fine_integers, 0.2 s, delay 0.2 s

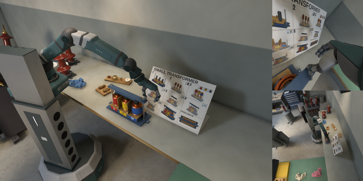R 64 -720 188, 0 1 -100, -2 -100 -1, 46, tips 24 15 124, 21 76 125, 5 76 125. Base. Camera -733 -925 814, 77 28 -57, 32 -95 -4
6410,-72029,18755,-31356,313,-31,4614,2404,1475,12418,2065,7599,12495,453,7579,12490,0,0,0

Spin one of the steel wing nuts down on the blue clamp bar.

4258,-70219,18724,-31410,717,-56,3898,1585,2186,12448,2060,7643,12512,444,7616,12490,-17,0,-10
